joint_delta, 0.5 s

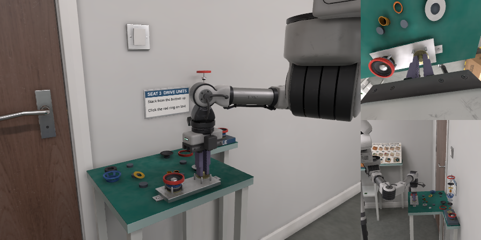R joints 84 80 -95 136 -100 94 -115, 561 -84 43, 0 0 -100, -22 -97 0, 12. Torso joints 632. Base. Camera 121 467 354, 67 -70 -22, -73 -69 -2

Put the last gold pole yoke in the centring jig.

R501495483497484491497515 B500500500
